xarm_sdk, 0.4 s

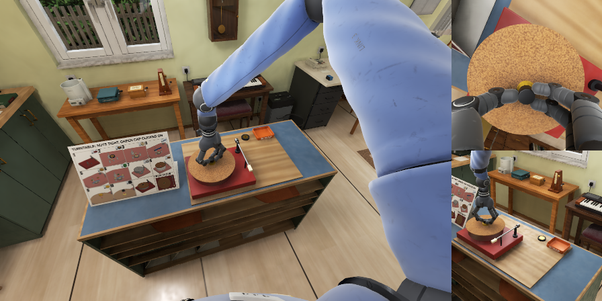R 742 -12 987, 0 -1 -100, 58 -82 1, 20, tips 0 -25 158, 15 18 160, -15 17 160. Base. Head -7 46. Camera 139 -13 1680, 69 -8 -72, -12 -99 0
arm.set_servo_cartesian([741.8, -12.4, 986.7, 179.5, 0.0, 35.3])
arm.set_gripper_position(109)
arm.move_thumb(0.0, -24.5, 157.6)
arm.move_index(15.2, 17.8, 160.2)
arm.move_middle(-15.2, 17.1, 160.1)
base.move(0.0, 0.0, 0.0)
head.move(-6.8, 45.8)

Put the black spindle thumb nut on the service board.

arm.set_servo_cartesian([742.0, -12.2, 991.4, 179.5, 0.1, 35.1])
arm.set_gripper_position(26)
arm.move_thumb(0.0, -20.5, 156.6)
arm.move_index(15.2, 13.9, 158.2)
arm.move_middle(-15.2, 12.1, 157.0)
